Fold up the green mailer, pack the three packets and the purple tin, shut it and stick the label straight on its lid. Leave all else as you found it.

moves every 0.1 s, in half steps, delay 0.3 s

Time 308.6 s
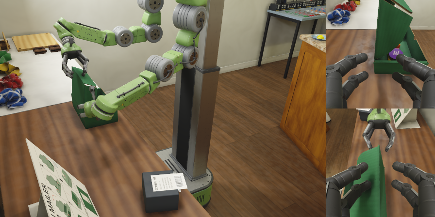C530 R404641567536564432411500454041t519472646i518528646m482527647r482475646e448620645 L426669529459547578589500546046t518532647i518470647m482470646r482530647e500622538

L518508494
Re487550492 Le504534502
Rr500499500
Le502534503
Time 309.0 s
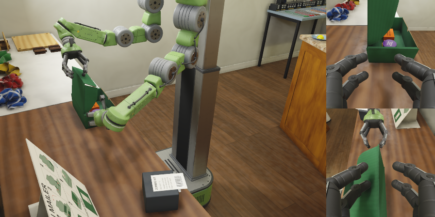C530 R404641567536564432411500454041t519472646i518528646m482527647r482473647e448621645 L435674525458543580589501546045t518530647i518470647m482470646r482530647e502623536

Le502534503
hold
hold
Rr500501501
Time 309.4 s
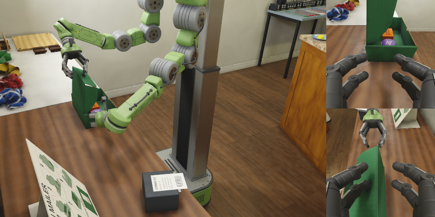C530 R404641567536564432411500454041t519472646i518528646m482527647r482471646e446626644 L435674524458543580589500546045t518530647i518470647m482470646r482530647e502623536

hold
Lt500503501i500496501m500496501r500504501
Lt500522502i500478502m500478502r500522502
Lt500546496i500452496m500455497r500548496
Rr500502500 Lt500559483i500443486m500440485r500557486
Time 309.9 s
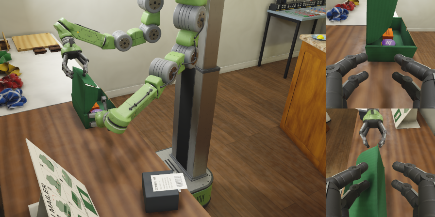C530 R404641567536564432411500454041t519472646i518528646m482527647r482471647e446626644 L435674525458544580589500546046t518531647i518469647m482469647r482531647e502623536

Lt500546479i500451479m500450480r500550479
Lt500524485
Lt500510492i500487491m500488491r500513491
Rr500502500
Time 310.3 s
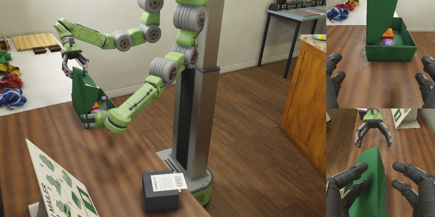C530 R404641567536564432411500454041t519472646i518528646m482527647r482471647e446626644 L435674525458544580589500546126t518591635i518411637m482410637r482589637e502623536

Lt500505495
Lt500502498
Rr500502500 L500500503
L499510516
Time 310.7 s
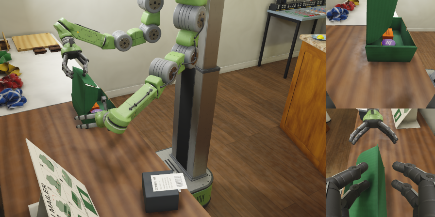C530 R404641567536564432411500454041t519472646i518528646m482527647r482472647e446626644 L435674525458544580589500546126t518600628i518399629m482400630r482602629e502623536

L499522533503500500500
Rr500502500 L500536552505500504500
L500544564505498504500
L497548571507498503500
Rr500502500 L493546572507500503500
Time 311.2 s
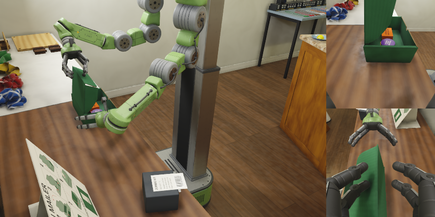C530 R404641567536564432411500454041t519472646i518528646m482527647r482472647e446626644 L435677529458542580589500546126t518601627i518398629m482400630r482602629e503627540

L483536569504500502500
L477524564
L479514552
L482510540
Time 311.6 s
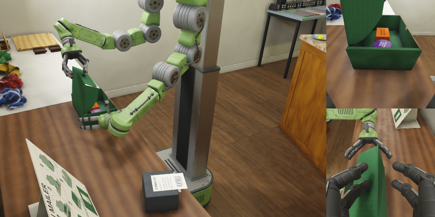C530 R404641567536564432411500454041t519472646i518528646m482527647r482472646e446626644 L433687544457538582589500546126t518601627i518398629m482400630r482602629e506634548

L489504523
hold
hold
Lt500498501i500502501m500502501r500498501e502522503
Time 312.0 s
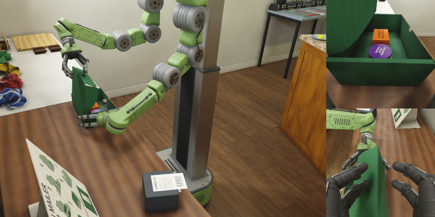C530 R404641567536564432411500454041t519472646i518528646m482527647r482472646e446626644 L429691554457538582589500546126t518601627i518398629m482400630r482602629e506636553

Lt500492506i500508505m500508505r500492505e502522503
Rr500501500 Lt500488510i500513509m500513509r500487509
Lt500489509i500499500m500511507r500487508
Lt500500499i500502501m500501500r500499500
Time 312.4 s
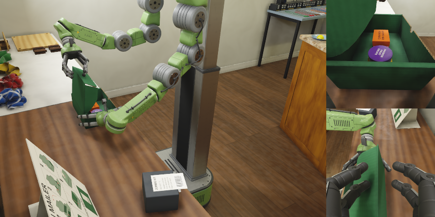C530 R404641567536564432411500454041t519472646i518528646m482527647r482472646e446626644 L429691555457538582588500547126t518601627i518399630m482400630r482602629e506636553

Lt500499499i500508504m500501500r500499500
Li500510506r500499501
Lt500495504i500510506m500506503r500494503
L501500504
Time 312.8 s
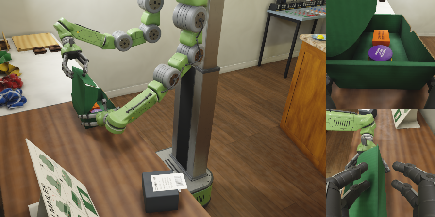C530 R404642567536564432411500454041t519472646i518528646m482527647r482472646e446626644 L429690554457537582588500547126t518593634i518404633m482410636r482591636e506637553

Rr500501501
hold
hold
R513510508502498503500m500499500r500501500 Lt500497502
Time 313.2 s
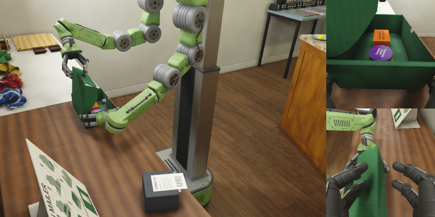C530 R404642567536564432411500454041t519472646i518528646m482527647r482472646e446626644 L429690554457537582588500547126t518591635i518408635m482413638r482589637e506637553

R525514514505498504500t500505499i500493499m500492498r500508498
R537520520508498504500t500511497i500484496m500484495r500517495
R542526521509500506500t500513496i500481494m500481494r500519494
R545534522512500506500t500506498i500491497m500490497r500511497
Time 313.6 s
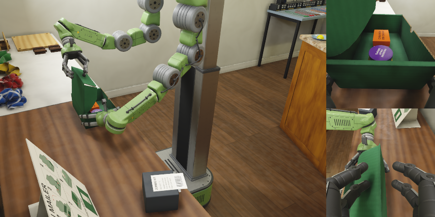C530 R406643568535565433412500453040t519472646i518528646m482527647r482472647e449627645 L428690554457537582588500547126t518591635i518408635m482413638r482589636e506637553

R542542521513498508500t500495502i500506502m500501501r500501500
R537548518511500509500t500488504i500517505m500511503r500493502
R534550517508500514500t500489503m500513503r500493502
R534546517502500523500m500510502r500494501
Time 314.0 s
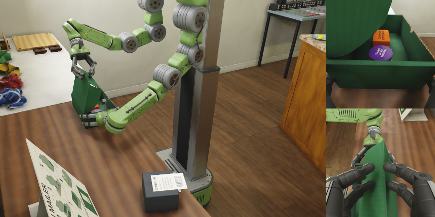C530 R415647572532571437411499454013t519483643i518512642m482517643r482479645e458631648 L429690554456537582588500547126t518591635i518408635m482413638r482589637e506637553

R534542517496500532500t500499500i500502500m500503501r500499500
R532538514497502537500t500501500r500502500
R527532510497504537500m500498500r500504500
R521528509497504537500r500505500
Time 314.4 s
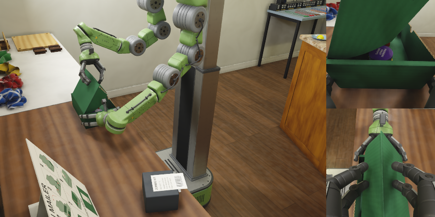C530 R422656576522577440412489454040t519471647i518528646m482530647r482469647e470638654 L428691554457537582588500547126t518591635i518408635m482413638r482589636e506637553

R520528508500506537500r500501500
R520528508500506537500t500504499i500495499m500493498r500506499
R517528507500508537500t500506498i500492498m500489497r500509498 Lt500498501r500495503
R516532506501510536500t500505499
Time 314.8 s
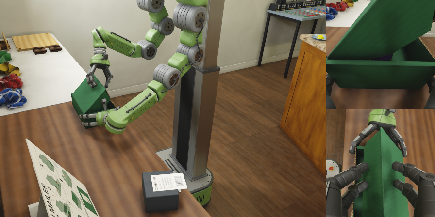C530 R427663578498579438417465457039t519473647i518527646m482530647r482469647e483645663 L428690554456537582588500547126t518591635i518408635m482413638r482589636e506637553

R516536506505512534500m500491498
R515536507509510523500t500496501i500506502m500498500r500505500
R515534507513510511500i500508503r500506500 L501500502m500504502
R512526503515508497500t500496501i500508503m500498501r500506500 Li500508505
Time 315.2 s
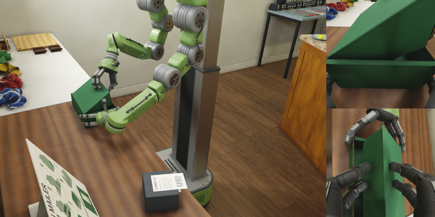C530 R430669579474576441426445462027t519478645i518521644m482528646r482469647e491649674 L428690555456537582588500547126t518591635i518408635m482413638r482589637e506637553

R508518504513504488500i500502500m500496500r500508499 Lr500494503
R504508502507502490500m500494500r500509499 Lt500497501i500510505m500506503r500493504
Ri500498499e493506487 Lt500496502i500511506m500507504r500491505e501510502
Ri500499500m500492499r500509498 Li500511506m500508504r500490505
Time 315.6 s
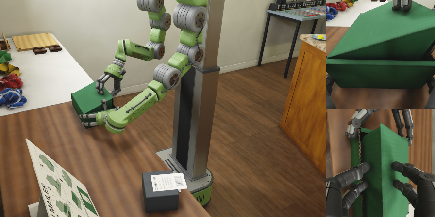C530 R432674580466579449427443461037t519474646i518527647m482530647r482469647e490649675 L428690555456538582588500547126t518591635i518408635m482413638r482589637e506637553

Lt500496503m500508504r500489506
R500502500500500497500t500497500i500502500m500494499r500506498 Lt500497502i500508504m500506503r500492504
R500502500506500491500r500506498 Lt500499500i500503501m500502501r500498501
R501502502511500485500t500498500 Lt500501499i500499499m500499499r500501499
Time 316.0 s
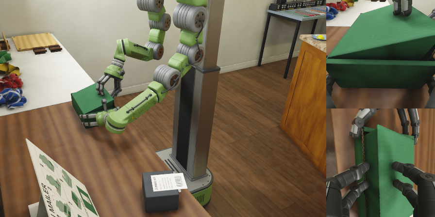C530 R433675580468582452425448460037t519474646i518527646m482530647r482471647e489649673 L428690554456538582588500547126t518590635i518410636m482414638r482589637e507638554

R503500500515500477500i500501500m500494498 Lt500502499i500498500m500499499r500502499
R503500500519502472500t500499500i500502500m500496498r500502499 Lt500502498i500497499m500498498r500502498
R503504500522502472500r500500499 Lt500503497i500498499m500497498r500503498
R506508501526502474500t500498500i500502500m500499499r500496500 Lt500506495i500494497m500491496r500508495
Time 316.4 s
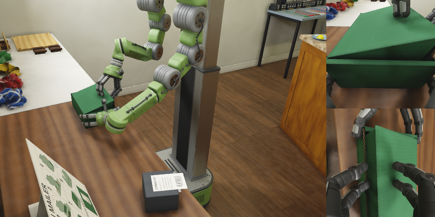C530 R433676580475587457421456458042t519471646i518528646m482529647r482474646e486648667 L428691555456538582588500547126t518591634i518409635m482412637r482590636e507638554

R506512501528502477500i500502500m500499500r500494501 Lt500507495i500490494m500488493r500511494
R504514499528502480500m500499500 Li500492495m500490494
R503514500526502484500m500500501 Lt500503498i500497498
R503514500519502489500m500501500r500498500 Lt500502499i500501500
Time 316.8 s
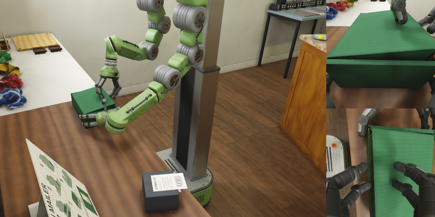C530 R434677580493596473413481454045t519469646i518530647m482528646r482473645e479643656 L428691555457538582588500547126t518596630i518402632m482405634r482596633e507638554

R502512499513500493500m500501500
R501510502m500501500 L503496500
R502508503502500499500m500502501 L509490486i500499499
Rm500502502 L518482470
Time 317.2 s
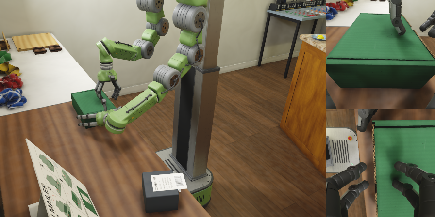C530 R435680581502599489412496453047t519469646i518531647m482529646r482470646e475639650 L428691555457538582588500547126t518600627i518397628m482398629r482603629e507638554

Rm500502502 L525470452
R501508502m500503502 L532462445498500501500t500497502i500503502m500503502r500497502
Rm500503502 L537456451489500505500t500492507i500510506m500510506r500490506
L540450464480498507500t500488509i500513508m500513508r500487507
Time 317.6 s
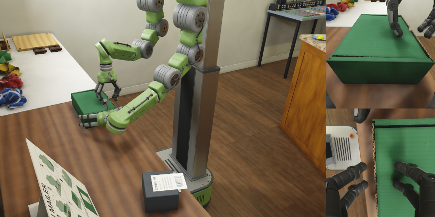C530 R435681580502600491412498453047t519469646i518531647m482530645r482469646e474638648 L430689551456538582588500547126t518601627i518399630m482398629r482602629e507637552

Rm500505503 L542448472474498509500t500488509i500512508m500513508r500489507
Rm500506503 L543448474474500509500t500488509i500511507m500511508r500490507
Rm500506503 L538452475477500509500t500490507i500512508m500512508r500488508
R501510502500500497500 L532456477480500510500t500490506i500512507m500512507r500487508
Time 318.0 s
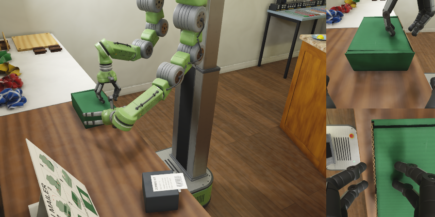C530 R435681580502600492412498453047t519469646i518531647m482528645r482469646e474638648 L438680540454542578588507548126t518593634i518408635m482407634r482593635e511633552

Rm500506502 L526466481483500507500t500491505i500511505m500513505r500487506
Rm500507502 L519474486488500504500t500492503i500512502m500512503r500488503
L511486495494500502500t500494501i500511501m500510501r500489501
Rm500508502 Lt500494500i500512500m500511500r500488500
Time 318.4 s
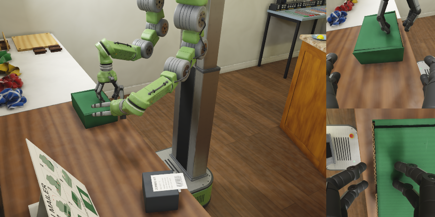C530 R435680580502600492412498453047t519469646i518531647m482529646r482469646e474638648 L447669534449553568586523546126t518578644i518423645m482423644r482578645e519628558

Lt500495500i500512500m500512500r500488500
Rm500509502 Lt500493500i500512500m500512500r500488500
Lt500490500i500512500m500513500r500488500
Lt500490500i500512500m500513500r500488500
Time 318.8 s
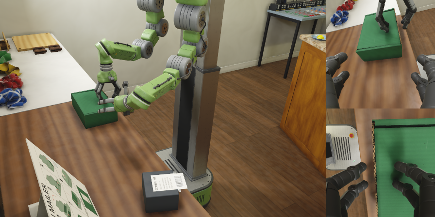C530 R435680580502600492412498453047t519469646i518531647m482529646r482469646e474638648 L449666532448555565585526545114t518568646i518439647m482438646r482562647e519628559

Rm500510503 L500500500t500490500i500512500m500513500r500488500
Lt500491500i500512500m500512500r500488500e499512496
Rm500511503 Lt500491500i500512500m500512500r500488500
Lt500490500i500512500m500512500r500488500
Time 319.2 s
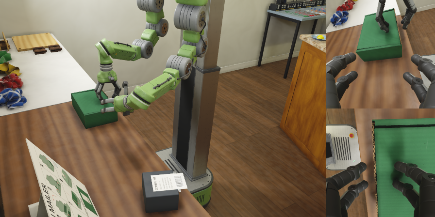C530 R435681580502600492412498453047t519469646i518531647m482530646r482469646e474638648 L449666532448555565585526545087t518557647i518454647m482454646r482547647e519628558

Lt500490500i500512500m500512500r500488500
Rm500511502 L498500501t500490500i500512500m500512500r500488500
Lt500488500i500507500m500510500r500489500
R500506503m500512502 Lt500488500i500505500m500505500r500495500
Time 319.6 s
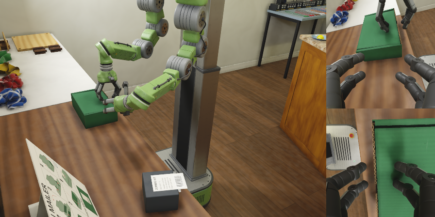C530 R435680580502600492412498453047t519469646i518531647m482530646r482469646e474638648 L449666532448555565585526545060t518544647i518468647m482468646r482533647e519628558

R498484504 Lt500488500i500504500m500503500r500496500
R493462510t500498500i500502500m500513502r500498500e494488499 Lt500491500i500501500m500501500r500499500
R473452531493500500500m500501499 Lt500497499i500507498m500507498r500493498
R453456558491500504500t500503500i500497500r500502500 Lt500498500i500501500m500501500r500499500
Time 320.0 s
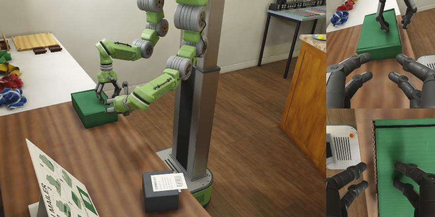C530 R435680580502600492412498453047t519469646i518531647m482531647r482469646e474638648 L449667532448555565585526545038t518531647i518477647m482478646r482522647e519628558

R442464574489500505500t500509500i500491500m500490498r500509500 Li500501500m500501500r500499500
R437472577488500504500t500512500i500488500m500488499r500511500 Lt500495499i500504499m500504499r500495499
R433480575492500499500t500505500i500495500m500488499r500510500 Lt500497500i500499500m500498500r500502500
R431484575495500494500t500504500i500495500m500488500r500504500 Lt500497499i500503499m500503499r500497499
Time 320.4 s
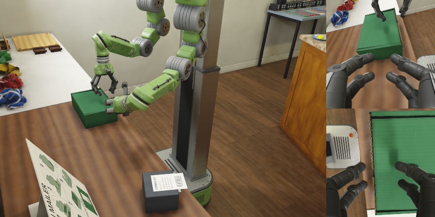C530 R427671589501599487412495453045t519470647i518531647m482539647r482469646e474636653 L449667532448555566585526545026t518523646i518481646m482482646r482518646e519628558

R429486573496498491500t500503499i500496499m500497499r500503499 Lt500500501i500497501m500497501r500504501
R431486572496498491500t500511497i500485496m500489497r500513496
R437486567497500492500t500501500i500499500m500497500r500501500 L501498502
R446488561497500492500t500503499i500495499m500493499r500505499
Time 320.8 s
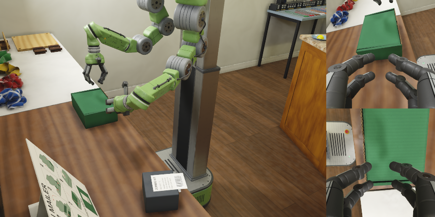C530 R413667605504598480412494453027t519479646i518522647m482524646r482479646e470633656 L449667532448555565585526545021t518520646i518483646m482483645r482517646e519628558

R455490550498500494500t500495502i500506502m500501502r500494502
R467492536499500496500m500501501
R484494519
R497498507
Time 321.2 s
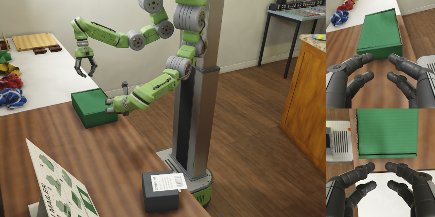C530 R400664619511597477412499453016t519484645i518515645m482518645r482485645e461627657 L449666532448555565585526545024t518520647i518480646m482481646r482520647e519628558

hold
hold
hold
B496504500
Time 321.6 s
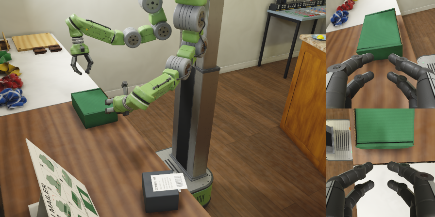C530 R396663622513596477412500453024t519480647i518520646m482520646r482480646e459625657 L449667532448555565585526545024t518520647i518480646m482481646r482520647e519628558

B487511501
B477519502
B469525502
B462531502
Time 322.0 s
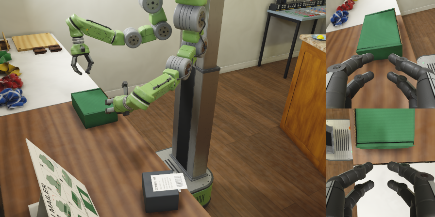C530 R397664622513596477412500453024t519480647i518520646m482520646r482480646e463625656 L450667532449556565585526545024t518520647i518480646m482481646r482520647e522628558

B456536502
B452539503
B450541503
B450541503
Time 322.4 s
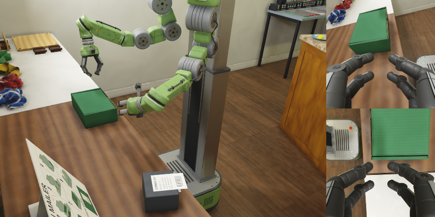C530 R416663617512597477412500452024t519480647i518520646m482520646r482480646e483625652 L469666528448555565585526546024t518520647i518480647m482481646r482520647e543628554

B451540502
B455537502
B459533502
B465528502
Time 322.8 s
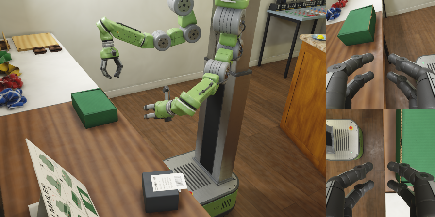C530 R440663611513597477412500452024t519480647i518520646m482520646r482480646e503626647 L494667522447555565585526546024t518520647i518480647m482481646r482520647e564628549

R495502504 B473522502
B482515502
B491507501
hold
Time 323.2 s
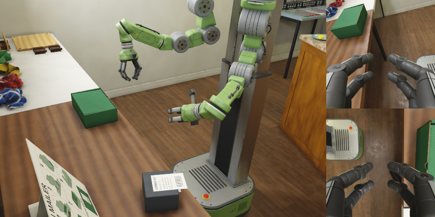C530 R466663605512597477413500451024t519480647i518520646m482520646r482480646e529626641 L520666516447555564584526547024t518520647i518480647m482481646r482520647e591628544

hold
hold
hold
hold
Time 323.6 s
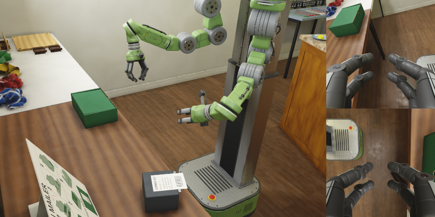C530 R469663604513597477413500451024t519480647i518520646m482520646r482480646e531626640 L524666516447555564584526547024t518520647i518480647m482481646r482520647e594628543

hold
hold
hold
hold
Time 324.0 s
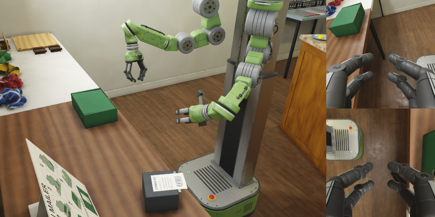C530 R469663604513597477413500451024t519480647i518520646m482520646r482480646e532626641 L524666516447555564584526547024t518520647i518480647m482481646r482520647e594628544

L506496478491498504500
L512492452483496510500
L517486428475494513500
L520486414469492515500
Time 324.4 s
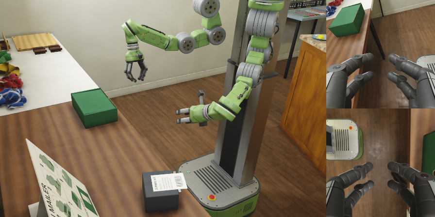C530 R469664604513597477413500451024t519480647i518520646m482520646r482480646e531626641 L524667515447556564584527547024t518520647i518480647m482481646r482520647e594628543

L521486409467492516500
L521486409466492517500
L519486407466490517500
L519486407466490517500
